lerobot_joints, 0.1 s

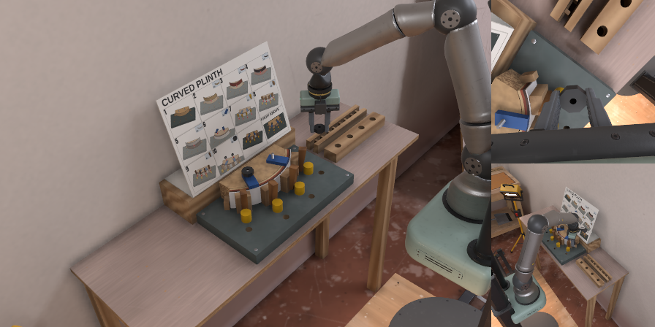R joints 7 18 26 107 -10 57 -109, 490 117 1015, 0 0 -100, -74 -68 0, 32. Torso joints 506. Base. Camera -337 1166 1958, 58 -52 -63, -71 -70 -7
{"j1.pos": 7.4, "j2.pos": 18.4, "j3.pos": 26.4, "j4.pos": 107.3, "j5.pos": -9.9, "j6.pos": 56.6, "j7.pos": -109.1, "grip.pos": 29, "t1.pos": 506.0, "forward.pos": 0.0, "left.pos": 0.0, "turn_left.pos": 0.0}

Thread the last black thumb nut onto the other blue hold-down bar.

{"j1.pos": 3.8, "j2.pos": 25.3, "j3.pos": 31.1, "j4.pos": 99.1, "j5.pos": -14.6, "j6.pos": 60.2, "j7.pos": -122.2, "grip.pos": 0, "t1.pos": 506.0, "forward.pos": 0.0, "left.pos": 0.2, "turn_left.pos": 0.0}
